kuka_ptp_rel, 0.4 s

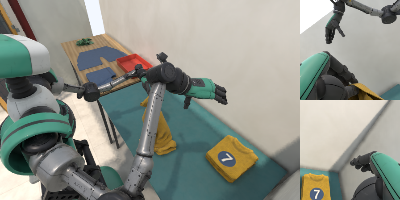R joints 81 70 -43 110 -125 90 -125, 514 -364 1346, 34 0 -94, 85 -43 30, 96, tips 15 -12 123, 21 106 124, 4 106 125, -13 107 122, -28 104 102. L joints 47 3 -16 65 100 -87 -70, 505 -52 1153, -14 -76 -64, 10 63 -77, 0, tips 16 -39 125, 22 -53 126, 4 -49 127, -12 -47 122, -27 -49 109. Torso joints 374. Base. Camera 146 -614 1717, 40 64 -66, 84 -54 -2

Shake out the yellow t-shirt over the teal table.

R: PTP_REL {A1 -12.39, A2 -7.83, A3 16.98, A4 0.11, A5 -7.21, A6 6.61, A7 -5.35}
L: PTP_REL {A1 -0.09, A2 0.04, A3 0.00, A4 0.24, A5 0.01, A6 0.02, A7 0.11}
